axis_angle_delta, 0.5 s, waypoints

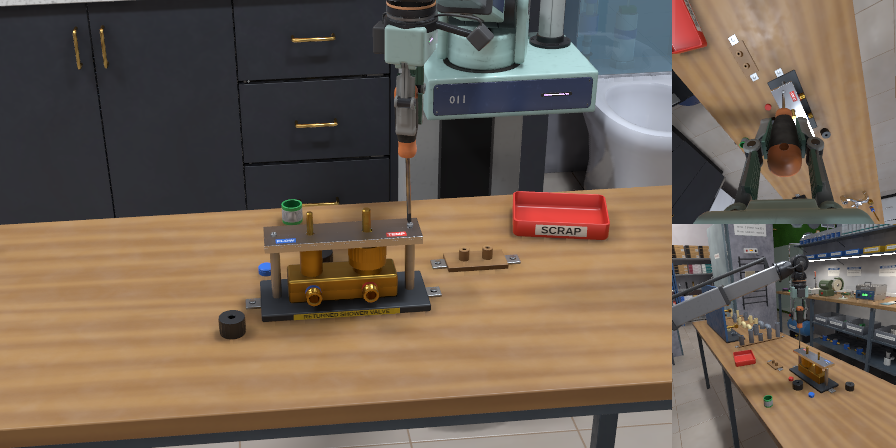R 831 -267 276, 0 0 -100, 92 -38 0, 30. Base. Camera 2130 -461 798, -89 6 -46, 8 100 -2

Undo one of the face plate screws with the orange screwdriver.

position: -0.1 0.0 -0.5; rotation: 0.00 0.00 -1.00 36.0; gripper: 2.1
base: 0.0 0.0 0.0
